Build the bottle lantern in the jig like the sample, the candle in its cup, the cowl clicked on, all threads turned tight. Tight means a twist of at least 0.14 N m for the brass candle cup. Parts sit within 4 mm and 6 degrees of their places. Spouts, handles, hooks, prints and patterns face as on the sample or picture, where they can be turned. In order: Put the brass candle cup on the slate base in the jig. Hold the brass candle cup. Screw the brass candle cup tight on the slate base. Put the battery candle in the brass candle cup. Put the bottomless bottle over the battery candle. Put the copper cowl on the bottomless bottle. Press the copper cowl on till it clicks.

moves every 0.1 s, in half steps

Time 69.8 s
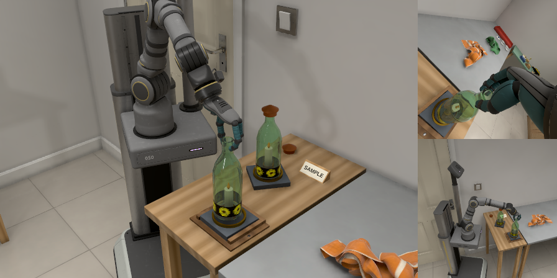C530 R507635473500600500568500427018t512521605i520550605m505554606e463579564

hold
hold
R500498500500502500500
R501500498500504500500t502516495i498493497m500489495
R503502499500508500500
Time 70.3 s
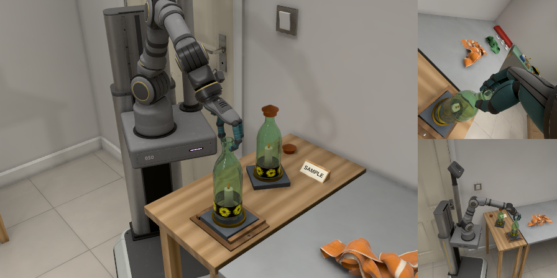C530 R507635473500600500567500426018t513521604i520550605m505553606e463579565

R504504500500512500500
R504506500500514500500
R504506500500512500500
R501506498500510500500
R500506500
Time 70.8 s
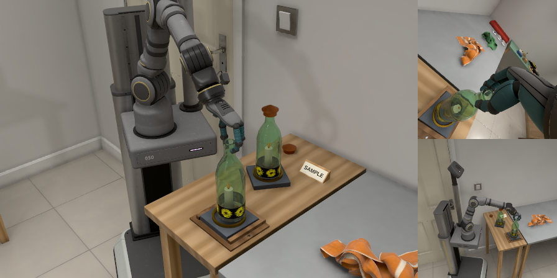C530 R508636473500600500561500421018t513521604i520550605m505553605e464579565

R500506500
R498508499
R498510499
R498512499
R498512499
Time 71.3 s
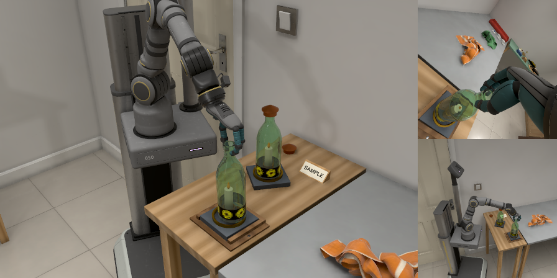C530 R508638473500600500561500420018t513520604i520550605m505553605e464579565

R498498499
hold
R501496498i499495498m500491496
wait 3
R498496499
R498494499t500517496
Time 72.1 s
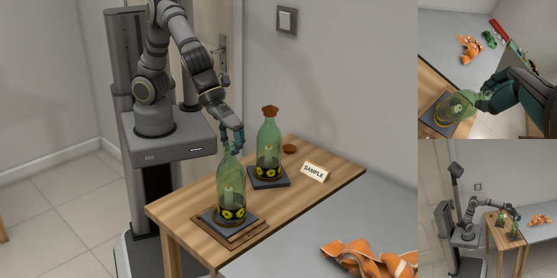C530 R508638473499600500561501420018t514520604i520550604m505553605e464579565

R496490498500498500500
R494490498500496500500
R493490497500492500500
R490492498500492500500
R492494499500492500500
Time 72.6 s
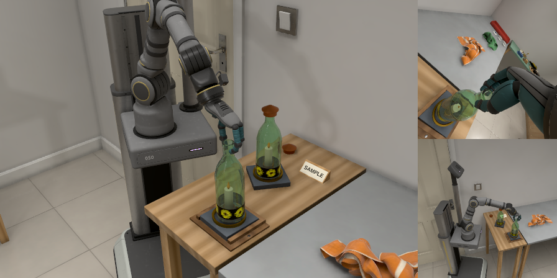C530 R507637473499600500563501422018t513520605i520550604m505553605e464579565

R492496499
hold
R496498498501498498500
hold
R498498499
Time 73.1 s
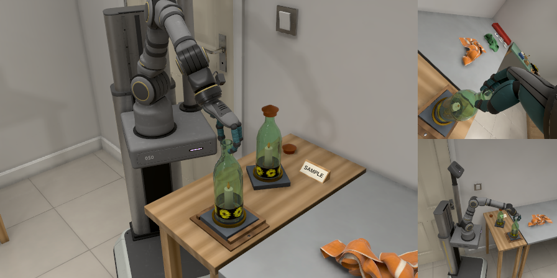C530 R507636473500600500565500424018t513520605i520550604m505553605e463579564

hold
hold
R498498499t499517495i499494499
R496500500
R496502500
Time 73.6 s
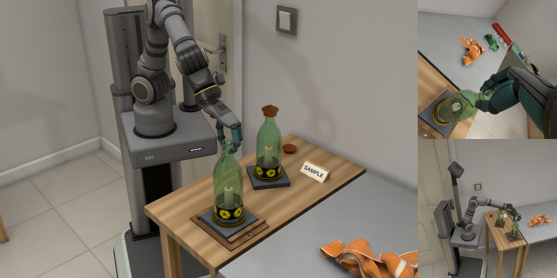C530 R507636473500600500565500424018t513521605i520550605m505553605e463579564

R496502500
R497504501
R497508501
R497510501
R498510499
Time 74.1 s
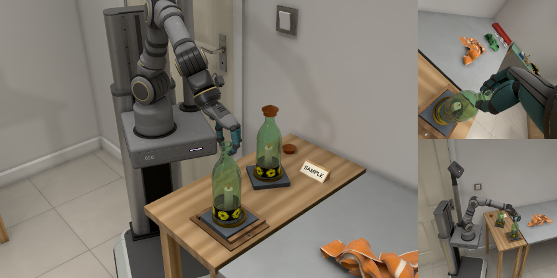C530 R506638473500600500565500424018t512521604i520550605m505553605e463579565

R498498499
hold
hold
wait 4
R501498498
R503498499500502500500
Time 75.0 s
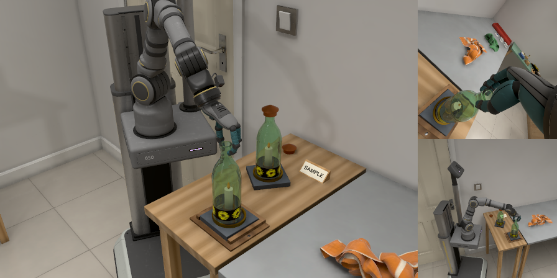C530 R506638473500600500565500424018t512521604i520550605m505553605e463579565

R504496500
R506496501500504500500
R507496499
R507498499500504500500
hold
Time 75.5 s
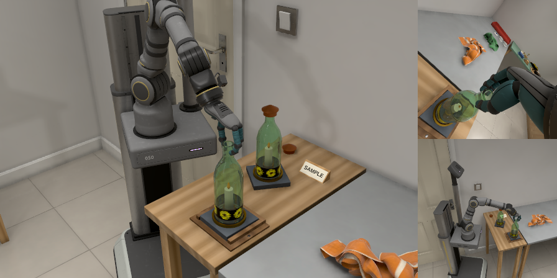C530 R508637473500600500564500423018t512521604i520550605m505553605e464579565

R503500499t501516495m500489495
R500500500498502499500
R498502499
R496504500
R494506499
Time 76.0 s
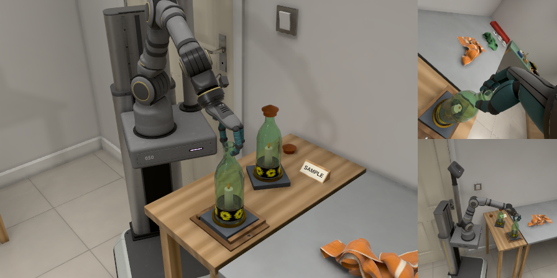C530 R508638473500600500563500422018t512521604i520550605m505553605e464579565

R494508499
R494508498
R494508498
R494506498
Rt502517496
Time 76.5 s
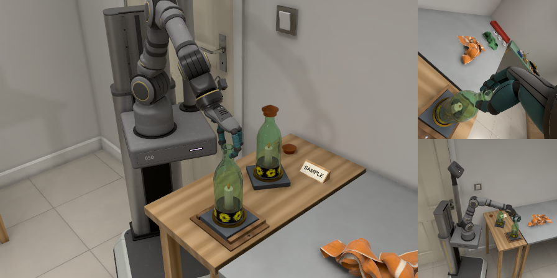C530 R507640473500600500562500422018t512521604i520550605m505553605e463579565

R498498499
hold
hold
hold
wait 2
Rt500512497i499496498m500493497
